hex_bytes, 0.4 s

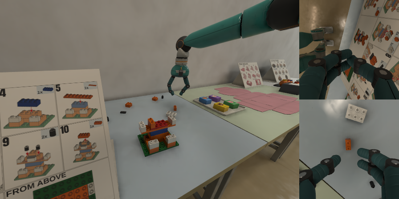R 152 180 529, -3 100 0, -98 -3 17, 28, tips 0 -23 145, 12 22 146, -12 22 146. L -275 74 11, 0 100 -1, -59 1 81, 0, tips 0 5 145, 12 -3 146, -12 -4 146. Base. Head -38 23. Camera 291, 0 39 92, 100 0 0

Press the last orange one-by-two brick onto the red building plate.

7FB7DE9328007FF81DC55800800800800800800800800800800800800800800800FF4800800800800800800800800800800800800800800
